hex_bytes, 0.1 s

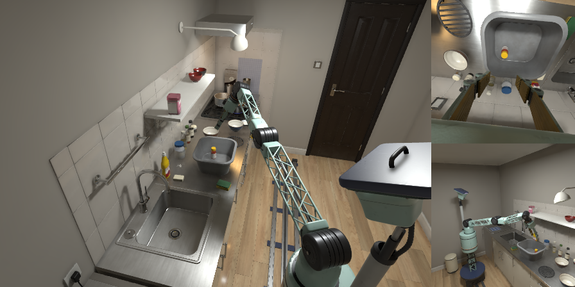R 43 942 1711, -43 90 11, -25 0 -97, 79. Base. Camera 1282, 1 55 84, 100 -2 0

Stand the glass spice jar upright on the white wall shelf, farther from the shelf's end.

84280087F8008008008CC800800800
